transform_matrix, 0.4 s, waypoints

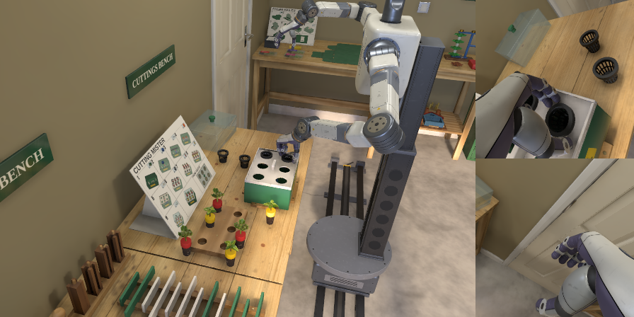R 500 -383 1181, 0 0 -100, 100 0 0, 65, tips 15 7 125, 21 87 125, 4 87 125, -12 88 122, -27 88 109. L 358 271 919, 1 0 -100, -77 64 -1, 56, tips 15 -11 125, 24 -82 125, 6 -82 126, -10 -40 62, -21 -39 56. Base. Camera 230 1631 1771, 21 -81 -54, -97 -26 2
right matrix: 0.000 1.000 0.000 0.500 1.000 0.000 0.000 -0.383 0.000 0.000 -1.000 1.181; gripper: 0.065; thumb: 0.015 0.007 0.125; index: 0.021 0.087 0.125; middle: 0.004 0.087 0.125; ring: -0.012 0.088 0.122; little: -0.027 0.088 0.109
left matrix: -0.641 -0.768 0.011 0.358 -0.768 0.641 -0.002 0.271 -0.006 -0.010 -1.000 0.919; gripper: 0.056; thumb: 0.015 -0.011 0.125; index: 0.024 -0.082 0.125; middle: 0.006 -0.082 0.126; ring: -0.010 -0.040 0.062; little: -0.021 -0.039 0.056
base: 0.000 0.000 0.000

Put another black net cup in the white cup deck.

right middle: 0.004 0.088 0.125; little: -0.028 0.090 0.109
left matrix: -0.641 -0.768 0.012 0.371 -0.768 0.641 -0.002 0.221 -0.006 -0.011 -1.000 0.940; gripper: 0.059; thumb: 0.015 -0.010 0.125; index: 0.024 -0.084 0.125; middle: 0.006 -0.083 0.126; ring: -0.010 -0.040 0.065; little: -0.021 -0.039 0.060
